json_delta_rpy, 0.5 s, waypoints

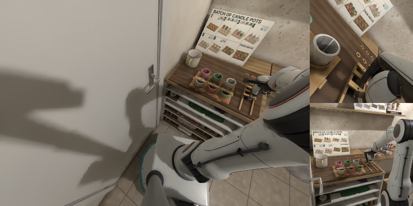R 508 -354 37, -3 -21 -98, 93 -37 6, 1, tips 22 49 176, 23 82 178, 9 61 101, -14 57 90, -30 56 81. Camera 7 170 578, 50 11 -86, 21 -98 0

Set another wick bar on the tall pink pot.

{"arm": {"position": {"x": 10.7, "y": 25.5, "z": 59.8}, "rotation": {"roll": 0.0, "pitch": 0.0, "yaw": -0.5}, "thumb": {"thumb_x": 0.8, "thumb_y": 6.6, "thumb_z": -1.6}, "index": {"index_x": 0.6, "index_y": -4.6, "index_z": -1.3}, "middle": {"middle_x": 0.1, "middle_y": 0.4, "middle_z": -8.1}, "ring": {"ring_x": 0.2, "ring_y": 1.2, "ring_z": -7.7}, "little": {"little_x": 0.0, "little_y": 2.2, "little_z": -6.4}}}
